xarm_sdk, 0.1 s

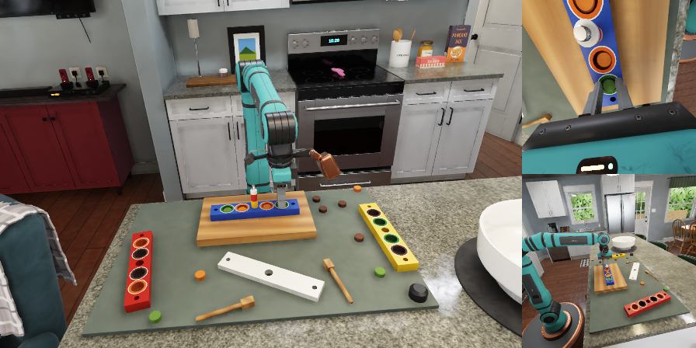R 551 215 73, 0 0 -100, -95 -30 0, 23. Base. Camera 1345 391 610, -84 -25 -48, -25 97 -5
arm.set_servo_cartesian([550.7, 214.7, 73.4, -179.9, 0.0, -72.3])
arm.set_gripper_position(180)
base.move(0.0, 0.0, 0.0)

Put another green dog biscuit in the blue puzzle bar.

arm.set_servo_cartesian([551.1, 214.5, 73.2, -180.0, 0.0, -72.4])
arm.set_gripper_position(250)
base.move(-0.1, -0.1, 0.0)
